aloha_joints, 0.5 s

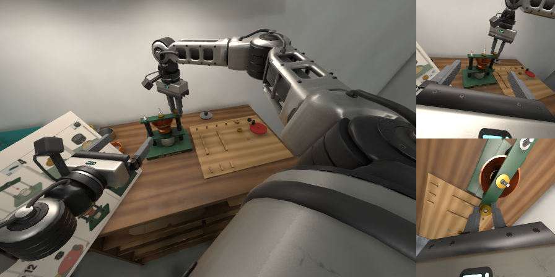R joints 98 45 -100 73 -83 87 -77, 539 -306 187, 0 0 -100, 97 25 0, 26. L joints 84 29 -106 124 -14 -47 -81, 431 -88 241, 63 -76 -17, -77 -64 0, 106. Torso joints 405. Base. Head -44 44. Camera 99 -57 502, 52 -50 -69, -70 -72 0
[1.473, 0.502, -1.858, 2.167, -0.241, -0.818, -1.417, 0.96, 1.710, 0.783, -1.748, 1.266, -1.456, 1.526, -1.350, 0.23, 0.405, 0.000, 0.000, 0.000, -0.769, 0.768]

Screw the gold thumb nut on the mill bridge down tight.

[1.475, 0.503, -1.857, 2.167, -0.237, -0.816, -1.417, 0.96, 1.736, 0.775, -1.791, 1.260, -1.428, 1.512, -0.317, 0.00, 0.404, 0.000, 0.000, 0.000, -0.768, 0.767]
